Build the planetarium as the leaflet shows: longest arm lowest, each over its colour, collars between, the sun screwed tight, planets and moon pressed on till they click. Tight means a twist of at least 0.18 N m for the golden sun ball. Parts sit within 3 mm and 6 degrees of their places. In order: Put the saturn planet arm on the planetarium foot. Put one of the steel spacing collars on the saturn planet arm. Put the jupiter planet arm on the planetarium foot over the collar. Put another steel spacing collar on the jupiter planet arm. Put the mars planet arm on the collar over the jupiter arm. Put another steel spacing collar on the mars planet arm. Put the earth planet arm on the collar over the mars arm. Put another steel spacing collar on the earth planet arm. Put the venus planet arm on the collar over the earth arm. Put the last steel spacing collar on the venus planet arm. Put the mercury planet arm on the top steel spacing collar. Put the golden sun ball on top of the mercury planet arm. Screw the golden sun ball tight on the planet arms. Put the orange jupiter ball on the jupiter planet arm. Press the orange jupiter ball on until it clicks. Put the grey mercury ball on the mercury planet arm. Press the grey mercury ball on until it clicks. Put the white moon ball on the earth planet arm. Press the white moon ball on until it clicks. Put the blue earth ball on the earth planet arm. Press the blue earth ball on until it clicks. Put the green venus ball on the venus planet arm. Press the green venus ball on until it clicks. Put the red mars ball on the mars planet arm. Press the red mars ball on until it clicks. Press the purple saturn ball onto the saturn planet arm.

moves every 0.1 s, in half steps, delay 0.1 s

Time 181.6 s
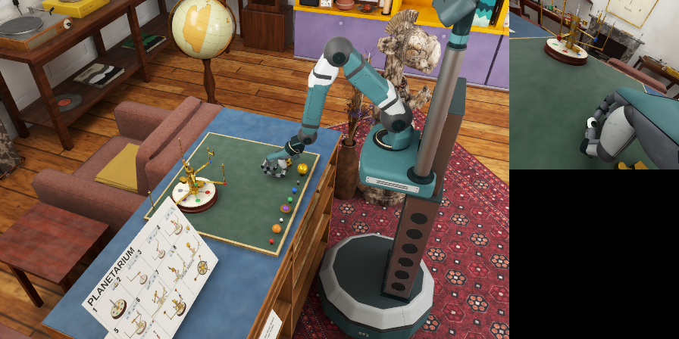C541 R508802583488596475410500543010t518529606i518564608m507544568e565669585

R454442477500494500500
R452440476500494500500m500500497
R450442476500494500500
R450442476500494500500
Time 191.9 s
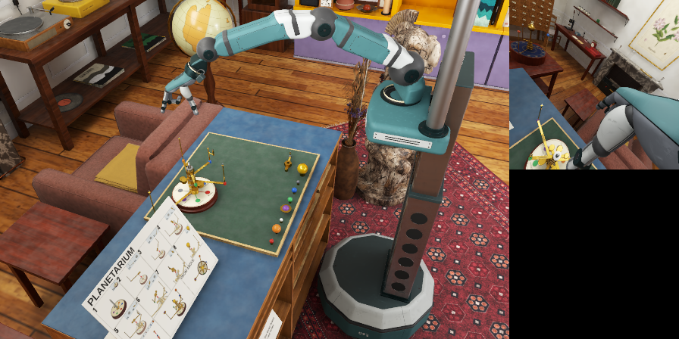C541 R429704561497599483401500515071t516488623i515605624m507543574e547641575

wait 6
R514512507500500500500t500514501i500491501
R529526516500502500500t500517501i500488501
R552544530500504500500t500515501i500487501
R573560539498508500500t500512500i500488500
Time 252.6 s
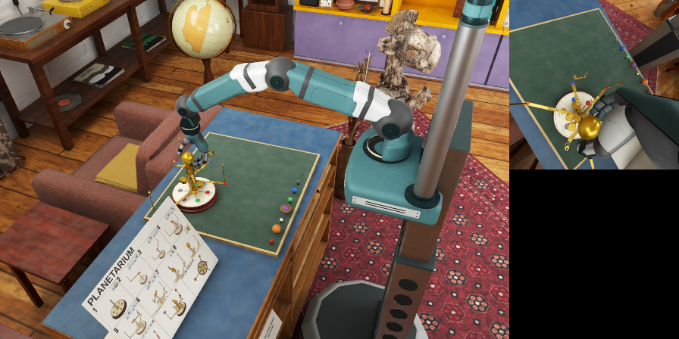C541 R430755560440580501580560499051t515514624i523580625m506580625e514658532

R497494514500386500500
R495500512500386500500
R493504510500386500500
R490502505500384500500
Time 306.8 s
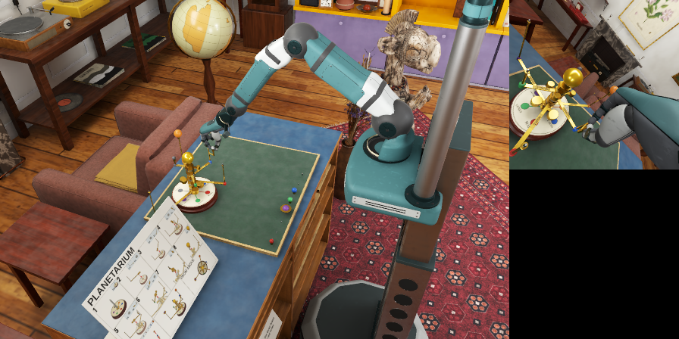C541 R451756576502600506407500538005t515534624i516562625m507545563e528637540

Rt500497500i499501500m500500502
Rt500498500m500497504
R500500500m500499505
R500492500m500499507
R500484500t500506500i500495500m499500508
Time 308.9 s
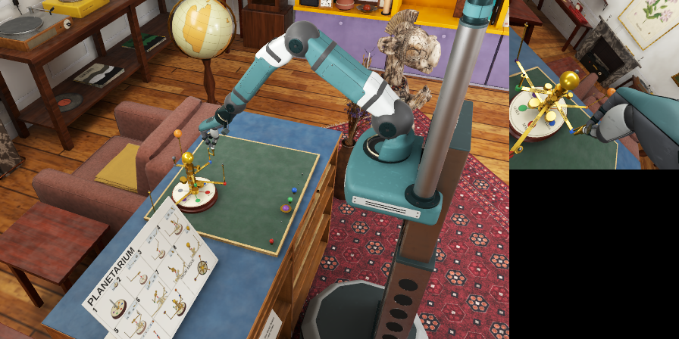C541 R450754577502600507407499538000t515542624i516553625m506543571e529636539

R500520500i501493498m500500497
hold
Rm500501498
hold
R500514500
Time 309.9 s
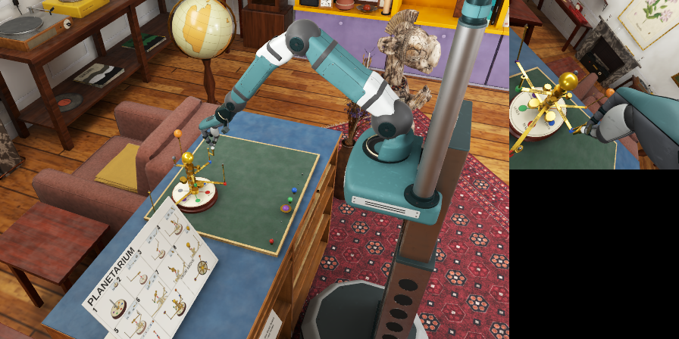C541 R452751577503600507407500538000t515542624i516552626m506544567e531633539

R599484483510492497500t500491500i499509500
R610516476510490495500t500485501i498517501m500498505
R612540472513488493500t500485501i499515500
R606558472512488495500m500499504
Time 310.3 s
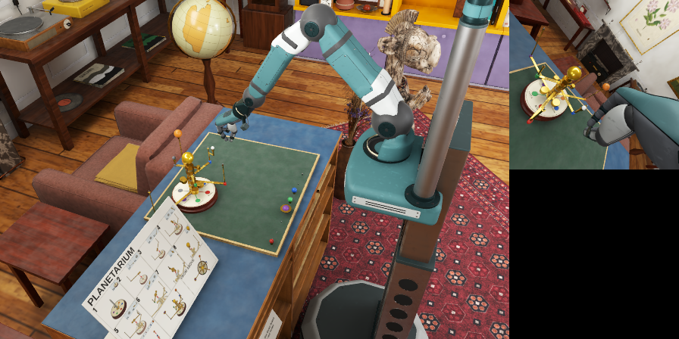C541 R473747573504599514405499532006t515532624i515563626m506543571e541622536

R604568471512490495500
R600576473510492495500m500501502
R598578475510492495500
R596580477510494497500
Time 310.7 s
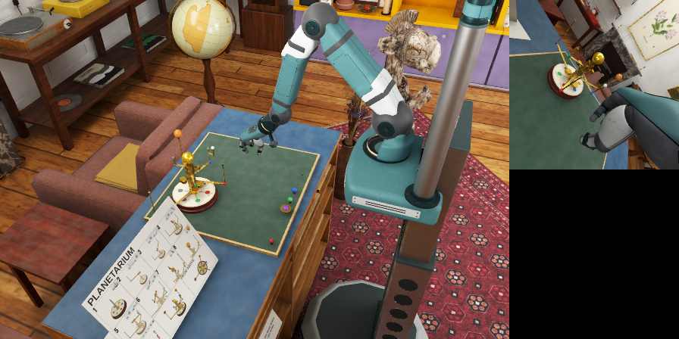C541 R494761567506597523403500525015t515525625i515569625m506543574e539626540

R596582479510496497500
R595584483508500497500
R593582485508502499500
R585574486508502499500
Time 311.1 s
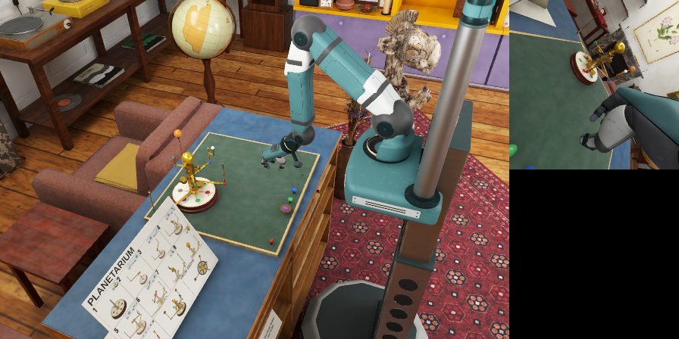C541 R511775563507596529403500523016t515525625i515569625m506543574e533637547

R573566489506504498500
R553550494504504498500
R534534498
R516518499
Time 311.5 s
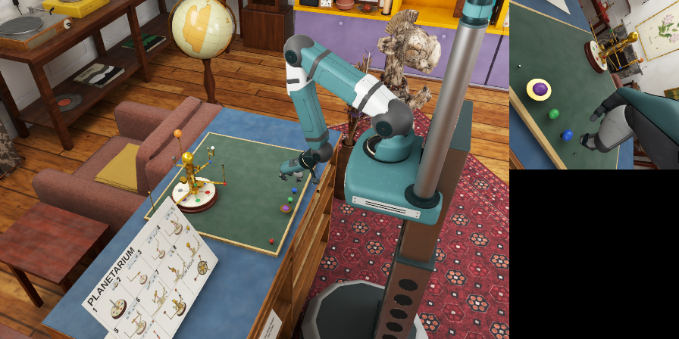C541 R527789561508594533403500525016t515525625i515569625m506543574e529656558

hold
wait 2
R500502502500500500500
hold
R500502502
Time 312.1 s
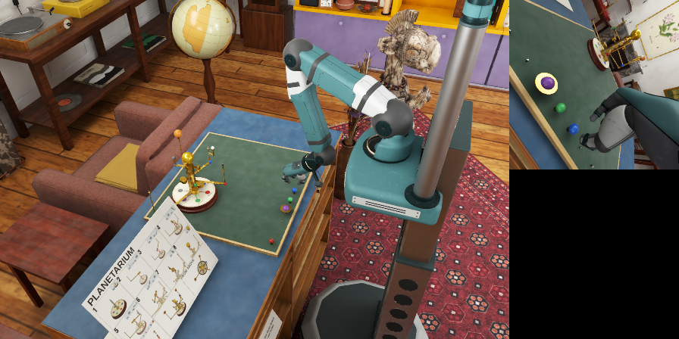C541 R528790561509594533403500526016t515525625i515569625m506543574e529657558

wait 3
R500514502
R498528502
R498540500
R500542500
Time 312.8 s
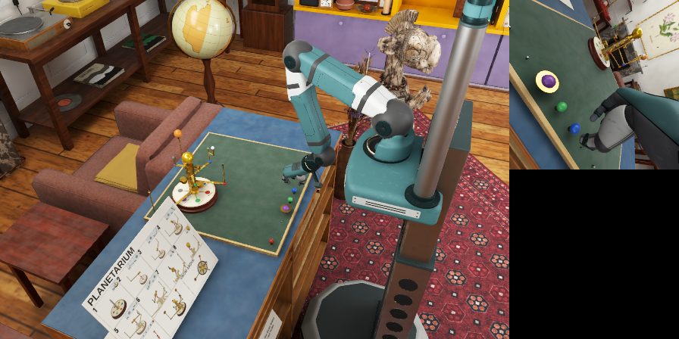C541 R528793561509594533403500526016t515525625i515569625m506543574e528662559

R500538500
R500528500t500506500i499496500
R500518498
Rt500506500i500495500
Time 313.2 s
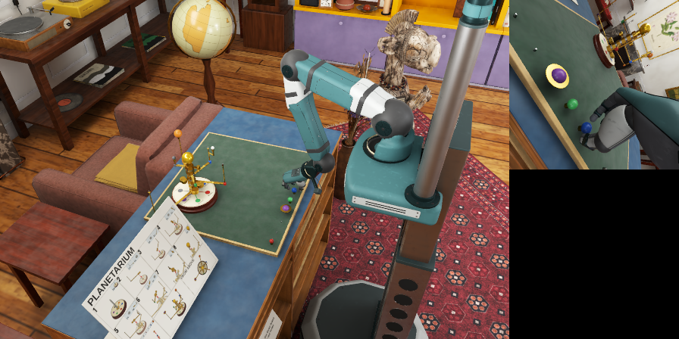C541 R528800561509594533403500526015t515526625i515568625m506543574e527668560

R500504500t500506500i500495500
R500504500t500501500i500495500
Rt500502499i500498499
R500504500t501506498i501495498m500500499
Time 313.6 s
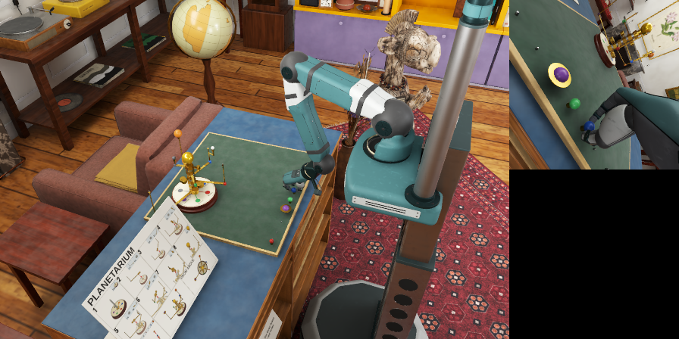C541 R528800561509594533403500526008t515531625i515564626m506543574e527669560

Rt501510497i501493498m500500497
hold
Rm500500497
Ri501493498m500500497
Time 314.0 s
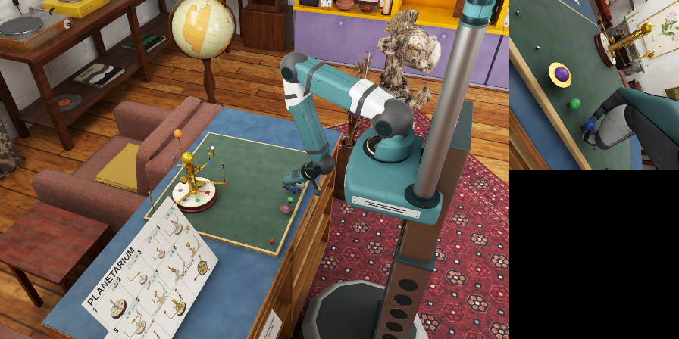C541 R528801561509594533403500526007t515532624i515563625m506544572e527669560

Rm500500497
Rm500500497
hold
Rm500500497
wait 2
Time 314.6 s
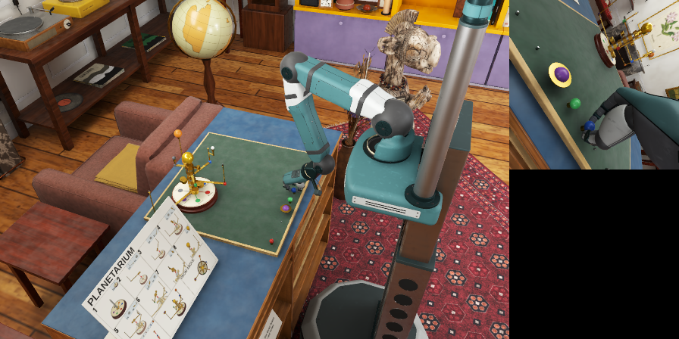C541 R528801561509594533403500526007t515532624i515563625m506544566e527669560

R500490498m500500497
R500478500
R494474502
R484476505500498500500m500501499
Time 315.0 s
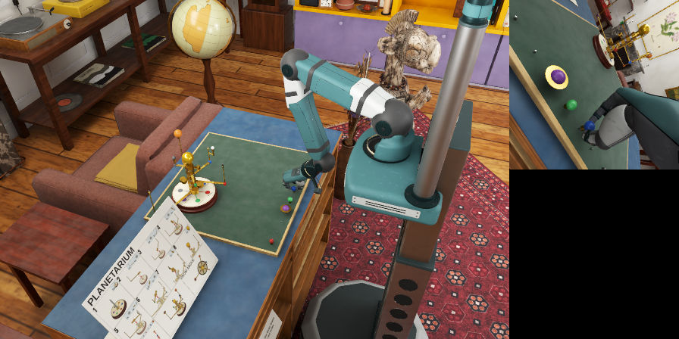C541 R528798561509594533403500526007t515532624i515563625m506544564e527666560

R467470510500496500500
R453464515500494500500
R445460516500494500500
R443458516500494500500
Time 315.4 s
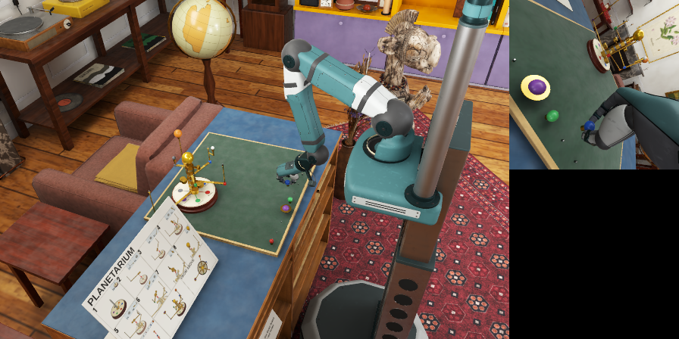C541 R520791563508594533403500523007t515532624i515563625m506545563e528657557

R445456516500494500500
R445456516500494500500
R445456518500496500500
R445456518500496500500
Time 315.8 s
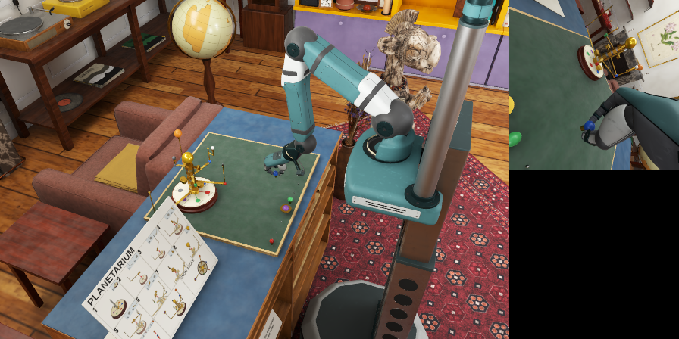C541 R507780567506594534402500518007t515532624i515563625m506545563e531642550

R447456518500496500500
R447454518500496500500
R449454518
R448454520500498500500
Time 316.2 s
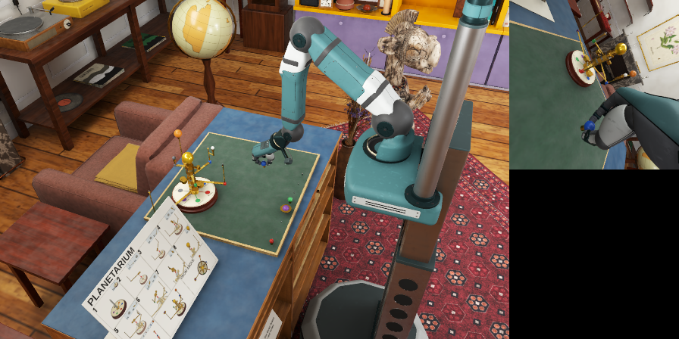C541 R498771571505594534401500516007t515532624i515563625m506545563e533636546

R448454520500498500500
R449454518500496500500
R447454518
R447454518
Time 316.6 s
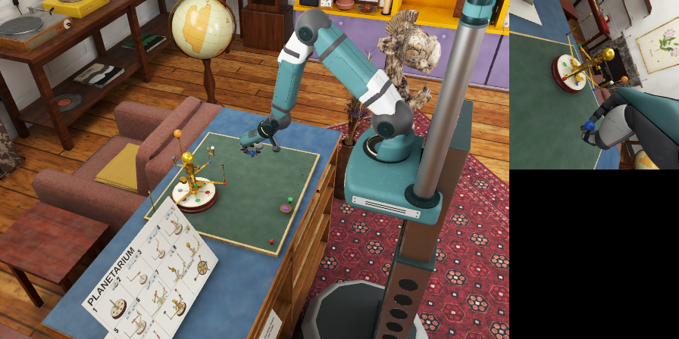C541 R487762575505594534401500514007t515532624i515563625m506545563e537629542

R447454518500498502500
R445458518500496500500
R441462516500496500500
R437468514500496500500
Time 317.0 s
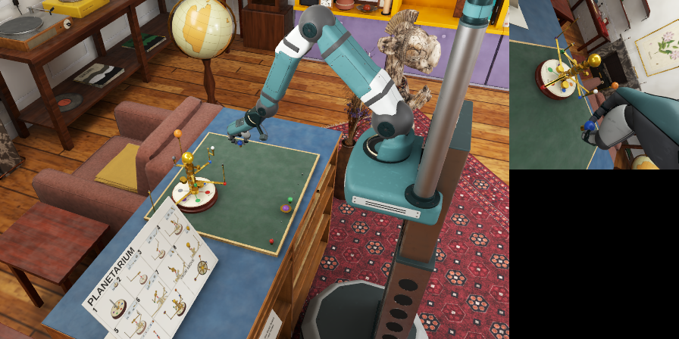C541 R476752579504594534401500512007t515532624i515563625m506545563e539625539

R433476511500496502500t502507498
R431486507500494502500
R428500503500494500500
R428508499500492500500
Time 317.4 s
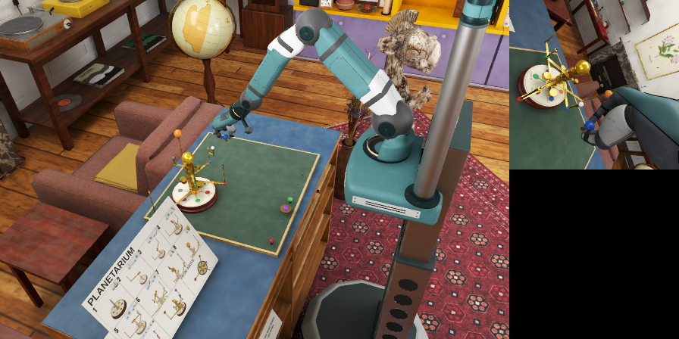C541 R460748581503594534400500508007t516532624i515563625m506545563e535629538

R430518495
R438522496500494502500
R454522495
R470520494500496502500
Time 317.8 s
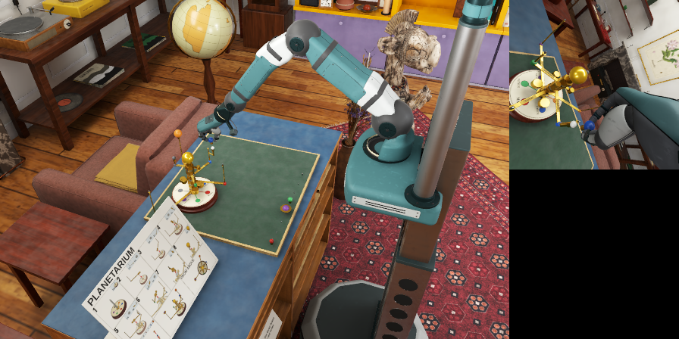C541 R448751581502594534400500504007t516532624i515563625m506545563e529636539

R484512497
hold
hold
hold
R502504502500500500500
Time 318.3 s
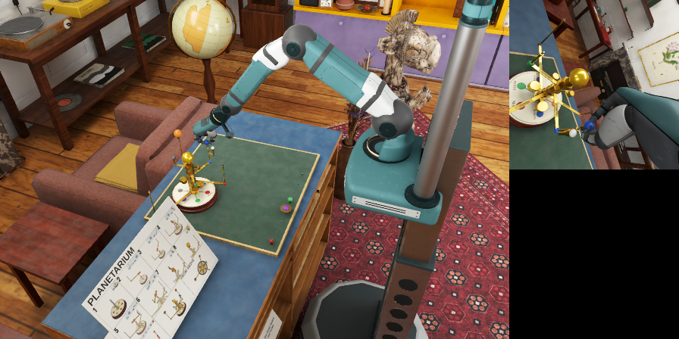C541 R446752580501594534400500504007t516532624i515563625m506545563e527638539

R502506504t499507498
R502510502
R502514500
R502514500
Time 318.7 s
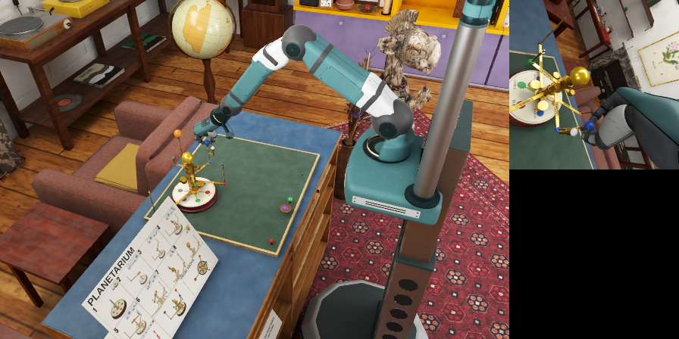C541 R446754581501594534400500504007t515532624i515563625m506545563e527639539

R502512502
hold
hold
hold
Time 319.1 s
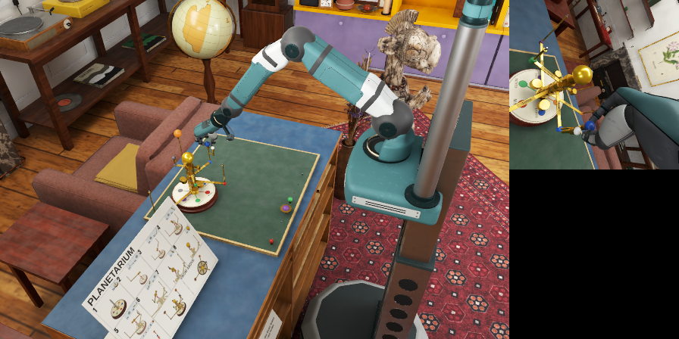C541 R446755581501594534400500504007t515532624i515563625m506545563e527640540

Rt501505499i501494499
Rt500502500i500498500
Rt500499500i500501500
Rt500497500i500503500
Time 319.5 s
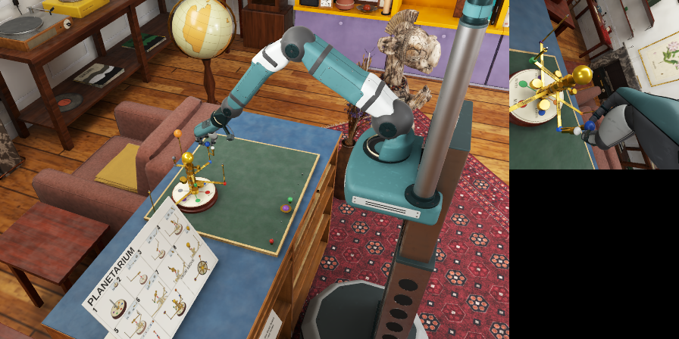C541 R446755581501594534400500504008t515531624i515564626m506545563e527640539

Rt500496500i500504500
R500502500i500503500
Rt500497500i500501500m500499503
Rm500499507
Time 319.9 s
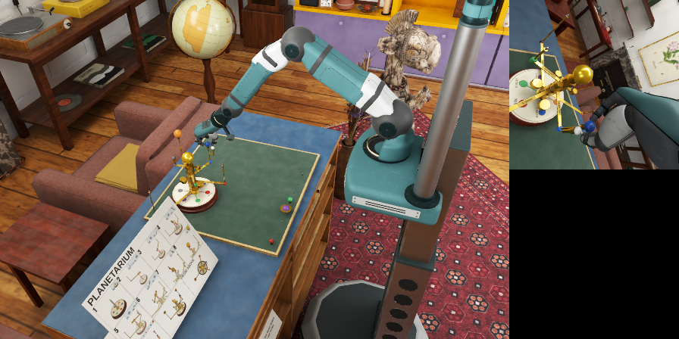C541 R446755581501594534400500504014t515528624i515568626m506545563e527640540

R500500500t500498500m500498507
R500488500m500500507
R500476500t500506500i500493500m500500506
R498474500t500502500i500497500
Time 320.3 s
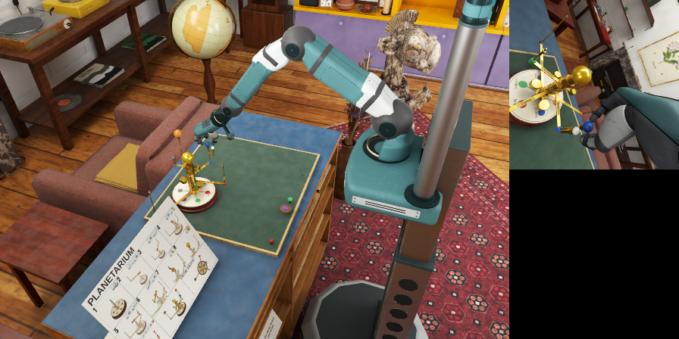C541 R446753581501594534400500504014t515526624i515568626m507543571e527639539

R496482498t501507499i501494499m500500501
Rt501504500i501494500m500500501
Rt500504500i500495500
R500502500t500503500i500496500
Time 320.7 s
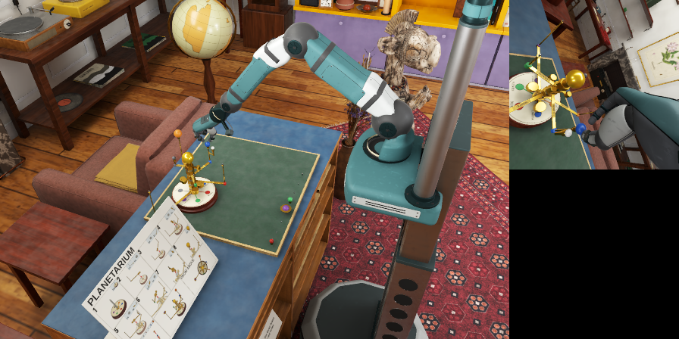C541 R446750581501594534400500504004t515533624i516560626m507543574e528636538

Rt500504500i501494500
Rt500504500i501495500
Rt500504500i501495500
Rt500504500i500495499
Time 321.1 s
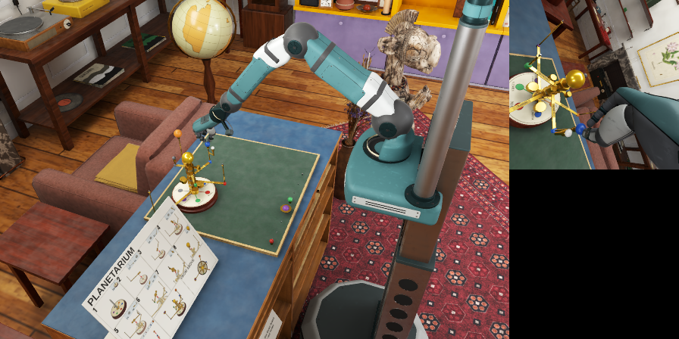C541 R445750581501594534400500504000t515536624i517555626m507543575e528636538

Rt500504500
Rt500504500i500498500
R500504500t500505500
R500508500t500504499i501496499m500501499
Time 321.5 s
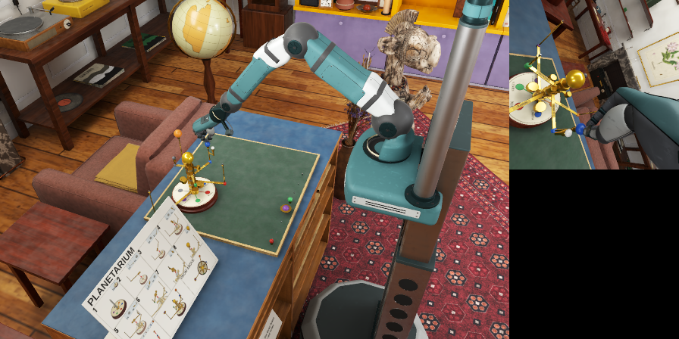C541 R446750581501594534400500504000t515540625i516553626m507543575e528636538

R500512500t501508497i502490497m500500497
R500514500t500505498i501494498
R500516500t501506498i501493498m500500497
R500520500t501507498i501492497m500500497
